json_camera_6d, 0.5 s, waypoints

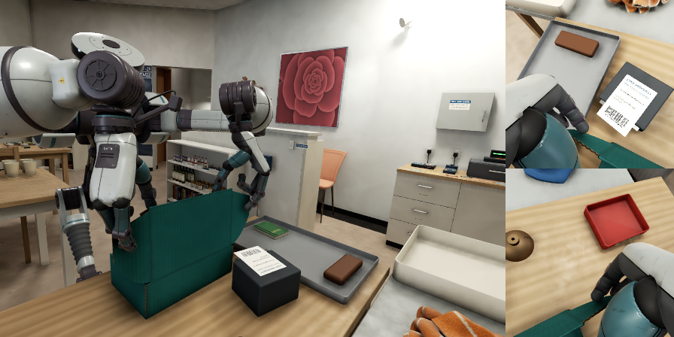R -211 100 500, 4 77 64, -7 64 -76, 51, tips 22 9 153, 21 106 154, 8 54 93. L -47 72 690, -50 86 0, -83 -49 -28, 50, tips 21 -9 153, 21 -106 155, 9 -54 93. Camera 1238, 7 -98 -20
{"right": {"position": [-0.211, 0.100, 0.500], "rotation": [0.996, 0.015, -0.084, -0.074, 0.643, -0.763], "gripper": 0.051, "thumb": [0.022, 0.009, 0.153], "index": [0.021, 0.106, 0.154], "middle": [0.008, 0.054, 0.093]}, "left": {"position": [-0.047, 0.072, 0.690], "rotation": [0.243, 0.140, -0.960, -0.828, -0.485, -0.281], "gripper": 0.050, "thumb": [0.021, -0.009, 0.153], "index": [0.021, -0.106, 0.155], "middle": [0.009, -0.054, 0.093]}}

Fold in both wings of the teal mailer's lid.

{"right": {"position": [-0.225, 0.113, 0.514], "rotation": [0.960, 0.180, -0.215, -0.269, 0.807, -0.526], "gripper": 0.049, "thumb": [0.023, 0.011, 0.153], "index": [0.021, 0.105, 0.154], "middle": [0.008, 0.054, 0.093]}, "left": {"position": [-0.063, 0.086, 0.701], "rotation": [0.389, 0.273, -0.880, -0.593, -0.657, -0.466], "gripper": 0.050, "thumb": [0.022, -0.010, 0.153], "index": [0.021, -0.106, 0.155], "middle": [0.009, -0.054, 0.093]}}
